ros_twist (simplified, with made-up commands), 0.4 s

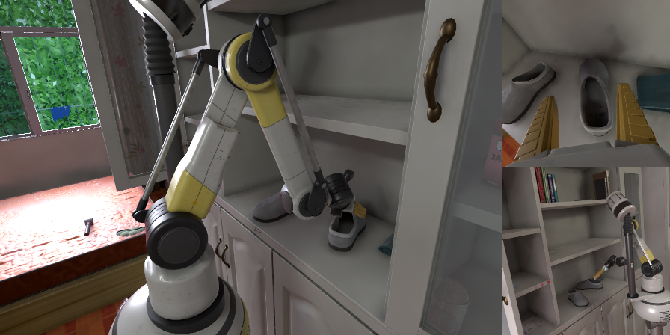R 466 372 129, 25 74 -62, 93 -37 -7, 111. Camera 245 -497 603, -9 94 -34, 100 7 -6

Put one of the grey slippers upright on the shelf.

twist: {linear: {x: 0.023, y: 0.019, z: -0.020}, angular: {x: 0.00, y: 0.02, z: -0.04}}
gripper: {position: 0.111}
